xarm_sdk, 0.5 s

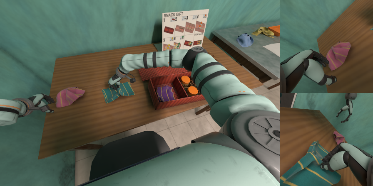R 484 8 46, 0 0 -100, 0 100 0, 0, tips 10 31 105, 16 41 105, 4 43 106. L 420 318 108, 0 0 -100, -98 -17 0, 40, tips 13 -13 105, 18 -66 106, 4 -65 105. Base. Head -17 52. Camera 134 -21 543, 48 -18 -86, -29 -96 4
right.set_servo_cartesian([484.1, 7.6, 45.6, -179.9, 0.0, 179.9])
right.set_gripper_position(0)
right.move_thumb(9.6, 31.4, 105.1)
right.move_index(15.6, 41.1, 105.0)
right.move_middle(3.9, 42.8, 105.5)
left.set_servo_cartesian([420.3, 318.2, 107.5, -179.9, -0.2, -80.0])
left.set_gripper_position(422)
left.move_thumb(12.7, -13.0, 104.5)
left.move_index(17.7, -65.8, 105.7)
left.move_middle(3.6, -65.4, 105.2)
base.move(0.0, 0.0, 0.0)
head.move(-17.2, 51.7)

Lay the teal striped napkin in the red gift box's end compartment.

right.set_servo_cartesian([484.7, 7.8, 83.9, -179.9, -0.1, 179.9])
right.set_gripper_position(1)
right.move_thumb(14.4, 49.0, 98.4)
right.move_index(16.2, 30.5, 100.9)
right.move_middle(4.0, 37.6, 103.1)
left.set_servo_cartesian([420.5, 318.2, 107.3, -180.0, -0.3, -80.2])
left.set_gripper_position(424)
left.move_thumb(12.8, -12.7, 104.5)
left.move_index(17.6, -65.9, 105.7)
base.move(0.0, 0.1, 0.0)
